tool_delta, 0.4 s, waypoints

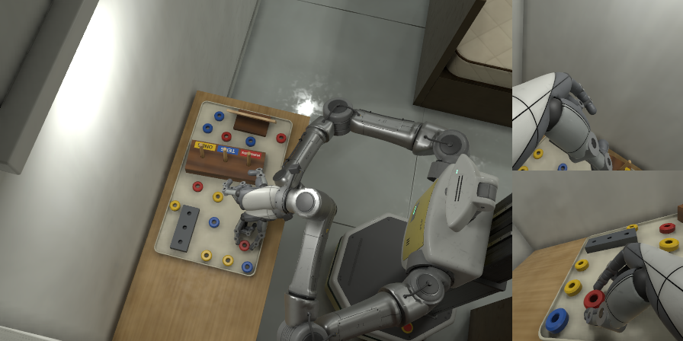R 4 1707 426, -30 59 -75, -93 0 37, 17, tips 15 27 134, 17 73 135, 7 47 75, -11 44 67. L -13 1328 514, -36 57 74, 90 0 44, 27, tips 15 -21 123, 16 -81 124, 7 -47 80, -11 -43 71. Camera 2517, 2 93 37, 100 -2 0

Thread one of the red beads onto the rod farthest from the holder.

R532507437492500506485t501511497i501489498m500500495r500501496 L500500500500500500501t500500500i500499499m500500500r500500499
